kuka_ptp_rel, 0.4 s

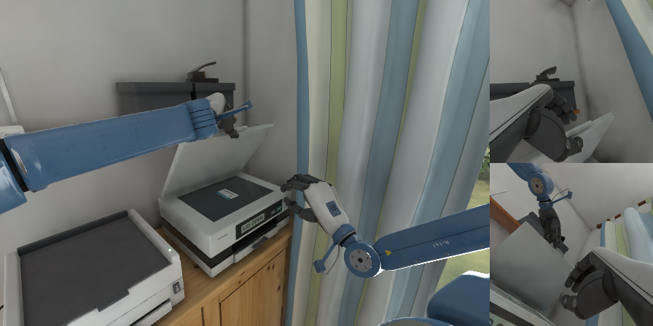R joints 51 123 -93 138 -71 -70 152, 485 -639 245, 94 -25 -25, 24 -6 97, 16, tips 22 48 177, 29 86 178, 5 85 178, -17 87 173, -39 90 155. L joints 108 -16 -85 70 32 -40 102, 681 -576 453, 26 -75 -61, -71 28 -64, 40, tips 21 -37 177, 30 -96 178, 6 -100 178, -18 -97 173, -39 -100 155. Torso joints 791. Camera 123 -75 587, 67 -67 -33, -71 -71 0

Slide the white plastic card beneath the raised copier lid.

R: PTP_REL {A1 0.01, A2 -0.11, A3 0.10, A4 0.09, A5 0.14, A6 0.03, A7 -0.27}
R: GRIP(16.4)
L: PTP_REL {A1 5.66, A2 3.55, A3 -1.72, A4 5.77, A5 3.31, A6 -1.39, A7 4.08}
L: GRIP(38.4)
L: SET_middle({middle_x 0.0, middle_y 3.2, middle_z -0.1})
